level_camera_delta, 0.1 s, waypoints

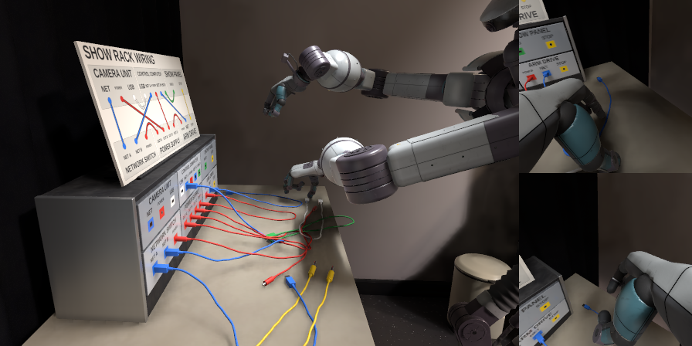R 30 142 1312, -47 88 -13, -27 0 96, 21, tips 24 29 134, 25 87 135, 9 54 93. L 149 442 1337, -11 92 39, 98 16 -11, 47, tips 21 -12 153, 21 -104 154, 9 -54 93. Base. Camera 1275, 0 26 97, 100 1 0

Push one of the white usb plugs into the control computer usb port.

R500500499501500500499t500500500i500501500m500500500 L513508488501500495499t500500500i500500500m500499500 B500500500
